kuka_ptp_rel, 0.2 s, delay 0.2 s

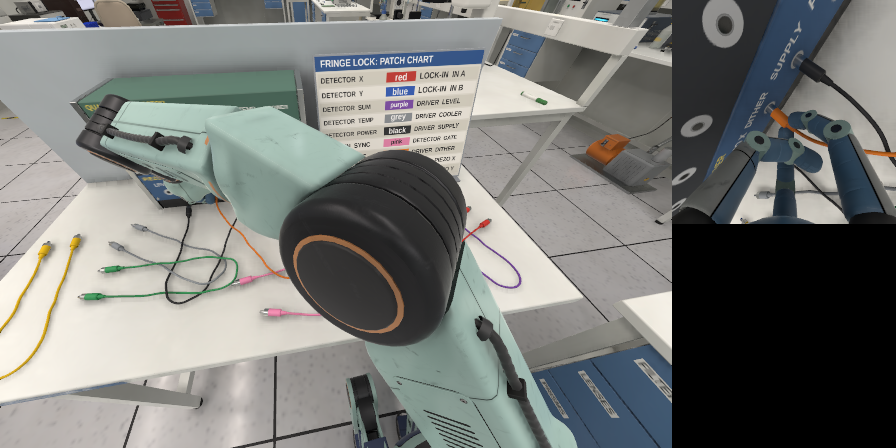R joints -50 27 64 -40 61 -119, 546 422 923, 55 0 -83, -83 0 -55, 20, tips 0 29 108, 9 9 146, -9 8 147. Torso joints 36. Base. Head -9 49. Camera 94 198 1276, 65 -10 -75, -15 -99 0

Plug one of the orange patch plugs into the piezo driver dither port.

GRIP(2.8)
